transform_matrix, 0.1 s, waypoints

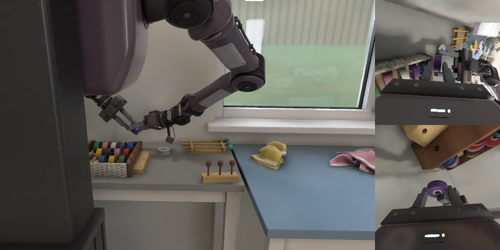R 566 -17 109, 25 91 -34, -86 37 35, 50. L 569 6 122, -1 -71 -70, -1 -70 71, 24. Camera -468 -228 411, 96 0 -27, 0 -100 1
right matrix: -0.444 -0.860 0.250 0.566 -0.203 0.369 0.907 -0.017 -0.873 0.352 -0.338 0.109; gripper: 0.050
left matrix: 1.000 -0.014 -0.012 0.569 -0.019 -0.703 -0.711 0.006 0.002 0.711 -0.703 0.122; gripper: 0.024

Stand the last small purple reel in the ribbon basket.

right matrix: -0.448 -0.859 0.248 0.566 -0.206 0.369 0.906 -0.017 -0.870 0.355 -0.342 0.108; gripper: 0.041
left matrix: 1.000 -0.009 -0.014 0.569 -0.016 -0.708 -0.706 0.001 -0.003 0.706 -0.708 0.115; gripper: 0.038
